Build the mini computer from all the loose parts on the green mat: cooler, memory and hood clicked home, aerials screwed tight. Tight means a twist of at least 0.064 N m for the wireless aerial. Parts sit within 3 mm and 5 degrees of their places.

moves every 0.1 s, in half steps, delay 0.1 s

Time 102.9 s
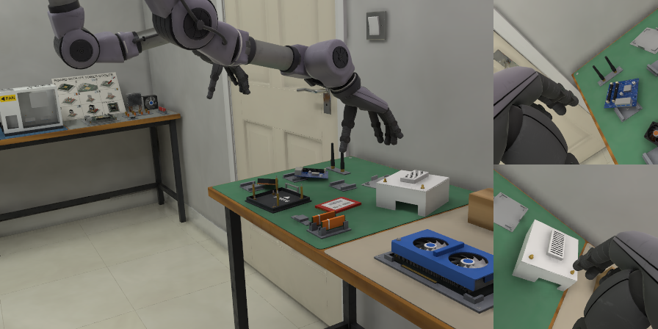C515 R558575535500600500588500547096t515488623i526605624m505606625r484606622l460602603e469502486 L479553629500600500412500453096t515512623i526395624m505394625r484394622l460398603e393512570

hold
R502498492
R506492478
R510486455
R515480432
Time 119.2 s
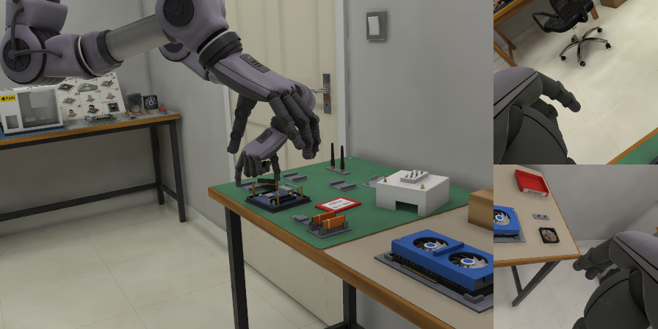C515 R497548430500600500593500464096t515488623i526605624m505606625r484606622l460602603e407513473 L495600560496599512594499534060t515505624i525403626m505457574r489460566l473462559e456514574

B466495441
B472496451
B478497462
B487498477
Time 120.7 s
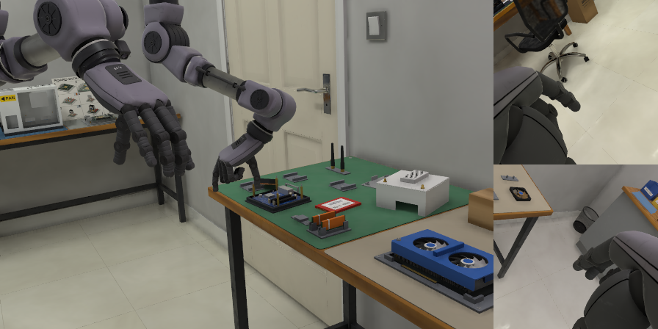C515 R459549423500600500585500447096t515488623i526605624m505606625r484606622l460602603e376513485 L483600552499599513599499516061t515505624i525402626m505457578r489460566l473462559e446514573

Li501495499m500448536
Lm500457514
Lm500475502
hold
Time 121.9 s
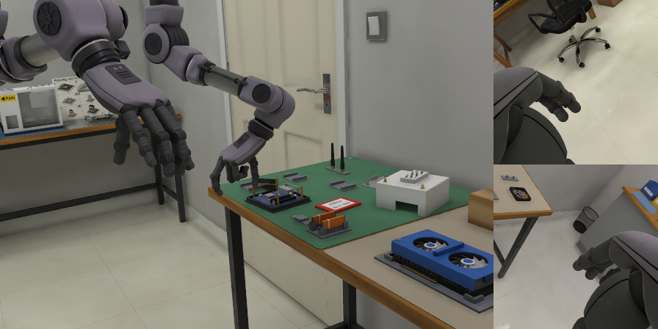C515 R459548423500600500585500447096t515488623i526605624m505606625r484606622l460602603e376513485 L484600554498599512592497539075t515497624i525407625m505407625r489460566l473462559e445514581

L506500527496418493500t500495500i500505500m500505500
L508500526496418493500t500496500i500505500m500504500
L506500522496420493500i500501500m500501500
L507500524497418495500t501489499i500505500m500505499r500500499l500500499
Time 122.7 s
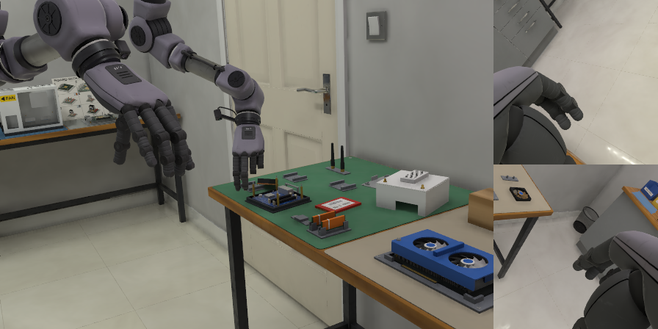C515 R459548423500600500585500447096t515488623i526605624m505606625r484606622l460602603e376513485 L487600563496600506506494600054t515485624i524417625m505417625r489460566l473462559e430506611

L513500543496420498500r500500499
L514500549495420498500
L515500556496420500500
L516502557497422502500
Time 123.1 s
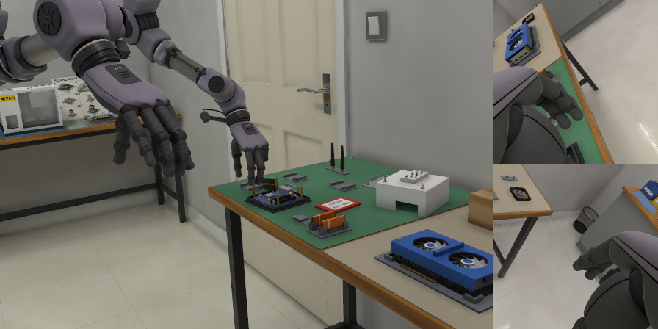C515 R459548423500600500585500447096t515488623i526605624m505606625r484606622l460602603e376513485 L490600572495600500442497582058t515490624i524417625m505417625r489460566l473462560e421501617

L516502553495430503500
L514500549495440503500
L512500546498446504500
L513500548498446504500
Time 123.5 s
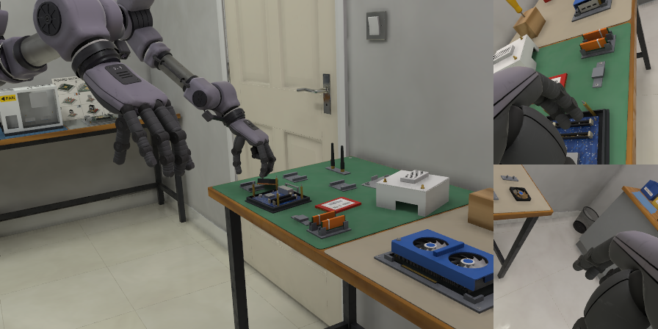C515 R459549424500600500585500447096t515488623i526605624m505606625r484606622l460602603e376513485 L493600583493599493410497543058t515490624i524417625m505416625r489460566l473462560e417498618

L514502549497446506500
L514502554495444507500
L520502564494436510500
L523504577493428516500
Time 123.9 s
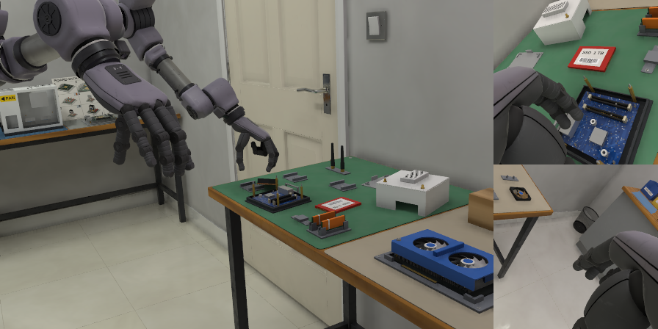C515 R459549424500600500585500447096t515488623i526605624m505606625r484606622l460602603e376513485 L496600594492599487400493504058t515490624i524417625m505416625r489460566l473462560e419497622

L527512584492422518500
L526522586492424518500
L525530580495432519500
L523532572495442519500
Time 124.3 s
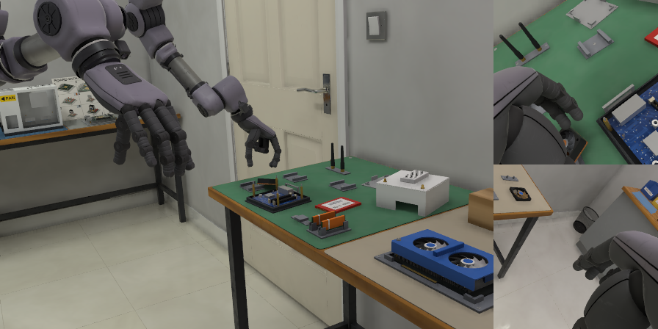C515 R459549424500600500585500447096t515488623i526605624m505606625r484606622l460602603e376513485 L501602608490597477411481459058t515490624i524417625m505416625r489460566l473462560e426497628

L515528551496458514500
L508520530499474510500
L502512512
L503504505501496502500
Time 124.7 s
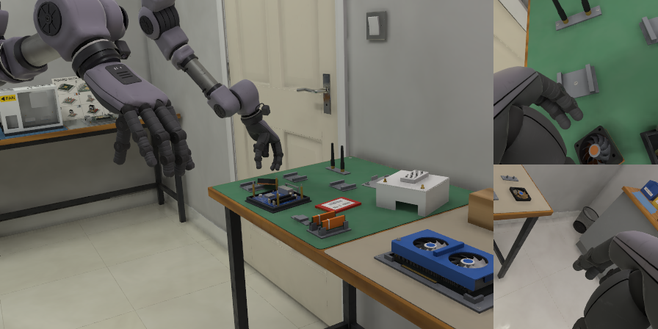C515 R459549424500600500585500447096t515488623i526605624m505606625r484606622l460602603e376513485 L505608622489595469436470429058t515490624i524417625m505416625r489460566l473462560e435499629

hold
hold
hold
hold
L500508496
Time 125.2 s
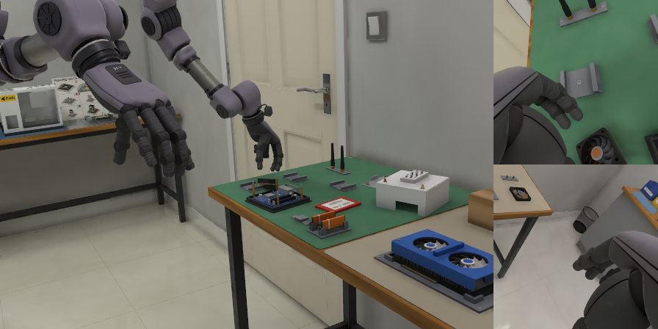C515 R459549423500600500585500447096t515488623i526605624m505606625r484606622l460602603e376513485 L505609623489595470438469428058t515490624i524417625m505416625r489460566l473462560e436499629

L498518492499500498500
L498532488
L495542487t500498500i500502500m500502500
L497536486t500495500i500505500m500505500
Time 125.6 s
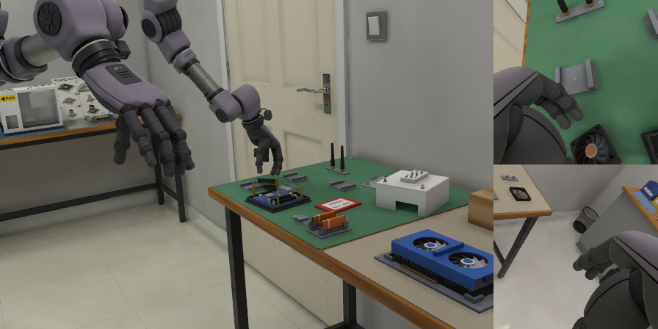C515 R459549424500600500585500447096t515488623i526605624m505606625r484606622l460602603e376513485 L505613621489594469438469428058t515490624i524417625m505416625r489460566l473462560e437501625

L497522490t500495500
L499510498t500495500i500505500m500505500
Lt500496500i500505500m500505500
Lt500496500i500505500m500505500
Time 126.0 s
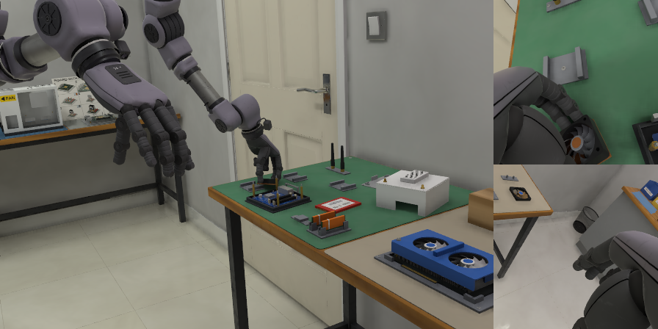C515 R459549424500600500585500447096t515488623i526605624m505606625r484606622l460602603e376513485 L504618619489595469438469428049t515485624i523422625m505421625r489460566l473462560e439505620

Lt500496500i500505500m500505500
Lt500494499m500503499l500500499
Lt501478495i499510498m500510497r500500498l500500498
Lt503463488i499517495m500517494r500500497l500500497
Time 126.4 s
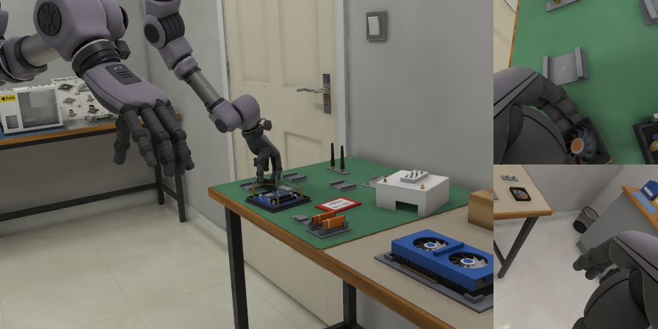C515 R459549423500600500585500447096t515488623i526605624m505606625r484606622l460602603e376513485 L504618620489595469438469428043t515483624i523426626m505425625r489460566l473462560e439505620

Lt504459485i498521494m500519493
Lt505459485i498523494m500522492r500500497l500500498
Lr500500497l500500498
Ll500500498
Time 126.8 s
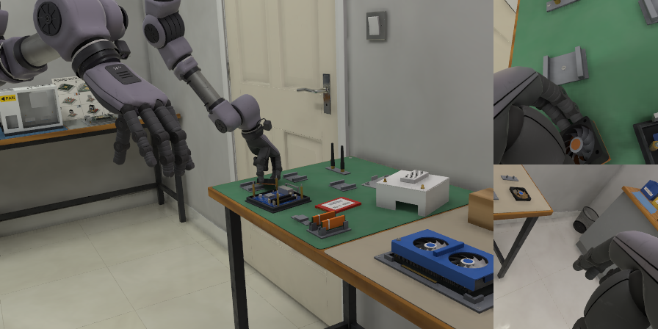C515 R459549423500600500585500447096t515488623i526605624m505606625r484606622l460602603e376513485 L504618620489595469438469428040t514480624i523426625m505426625r489460562l473462557e439505620

Li498522494r500500497l500500498
L500498500
L500490500r500499497l500499498
L500478500
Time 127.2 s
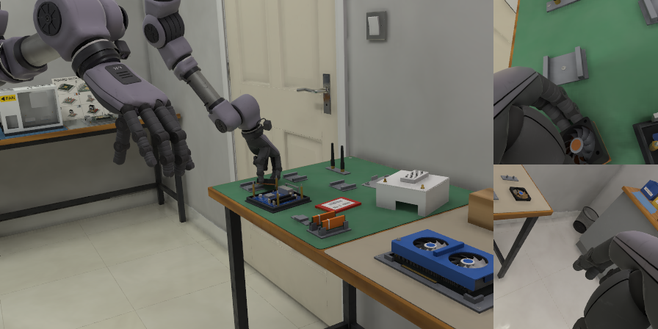C515 R459548423500600500585500447096t515488623i526605624m505606625r484606622l460602603e376513485 L504618619489595469438469428040t514481624i523427625m505426625r489460559l473462554e439505620

L501458493500502500500
L502442483503504498500r500499499l500499498
L499436462509510492500
L498440436515516489500
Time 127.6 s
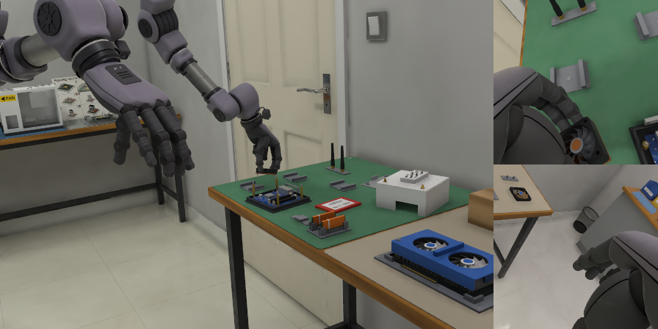C515 R459549424500600500585500447096t515488623i526605624m505606625r484606622l460602603e376513485 L504608617490595472436472429040t514481624i523427625m505426625r488458557l473461552e434501625

L498456407523524487500t506459484r500499499l500499499
L499480393528528484500
L498508395526526485500
L498532416522522490500
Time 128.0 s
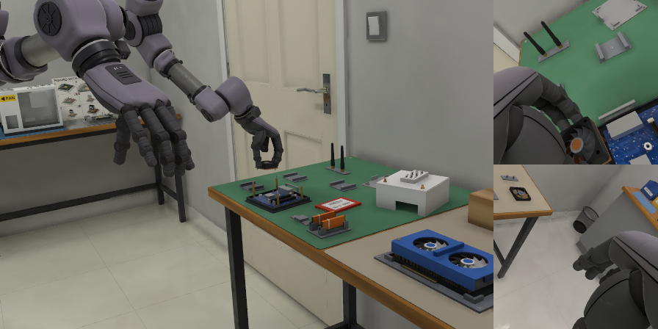C515 R459548423500600500585500447096t515488623i526605624m505606625r484606622l460602603e376513485 L504601598497599490422491438040t515481624i523426625m505426625r488457556l472460551e424503615

L500544447515514494500
L499548470507508496500
L499540489
L499526498
